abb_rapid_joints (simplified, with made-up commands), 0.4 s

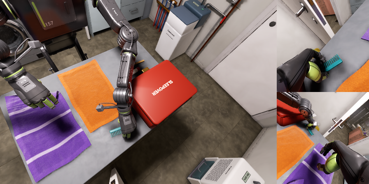R joints 86 66 -72 132 68 -80 56, 420 -212 196, -1 1 -100, 98 19 0, 34, tips 15 22 124, 24 72 125, 6 71 125, -10 40 66, -21 39 60. L joints 75 4 -87 47 57 -49 36, 667 -17 16, 0 0 -100, -95 30 0, 31, tips 15 -22 124, 23 -68 126, 7 -68 126, -10 -40 59, -21 -40 54. Torso joints 430. Base. Camera 754 -138 737, -26 39 -88, 62 77 16
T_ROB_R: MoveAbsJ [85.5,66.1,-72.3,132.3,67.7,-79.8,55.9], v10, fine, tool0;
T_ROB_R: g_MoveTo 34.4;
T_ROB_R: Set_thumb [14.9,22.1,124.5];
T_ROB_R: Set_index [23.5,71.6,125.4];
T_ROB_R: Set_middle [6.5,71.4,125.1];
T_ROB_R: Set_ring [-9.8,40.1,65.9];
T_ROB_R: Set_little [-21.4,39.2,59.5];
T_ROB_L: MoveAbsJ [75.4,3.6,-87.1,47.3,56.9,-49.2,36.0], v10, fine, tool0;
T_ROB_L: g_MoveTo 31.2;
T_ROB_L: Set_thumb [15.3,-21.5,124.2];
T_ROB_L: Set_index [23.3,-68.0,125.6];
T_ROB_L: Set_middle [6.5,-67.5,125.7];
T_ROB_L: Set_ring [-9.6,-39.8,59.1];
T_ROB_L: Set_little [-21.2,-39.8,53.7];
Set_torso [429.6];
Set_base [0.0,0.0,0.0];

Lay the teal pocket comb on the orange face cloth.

T_ROB_R: MoveAbsJ [85.6,66.1,-72.3,132.4,67.7,-79.8,56.0], v10, fine, tool0;
T_ROB_R: Set_thumb [14.9,22.3,124.7];
T_ROB_R: Set_index [23.6,71.1,124.8];
T_ROB_R: Set_middle [6.5,70.9,124.7];
T_ROB_R: Set_little [-20.7,38.7,59.6];
T_ROB_L: MoveAbsJ [78.4,7.7,-86.3,58.5,54.9,-55.9,42.6], v150, fine, tool0;
T_ROB_L: g_MoveTo 16.3;
T_ROB_L: Set_thumb [16.0,-36.6,120.7];
T_ROB_L: Set_index [22.6,-61.2,124.1];
T_ROB_L: Set_middle [6.2,-59.7,123.3];
T_ROB_L: Set_ring [-10.6,-41.5,56.6];
T_ROB_L: Set_little [-21.1,-40.6,52.3];
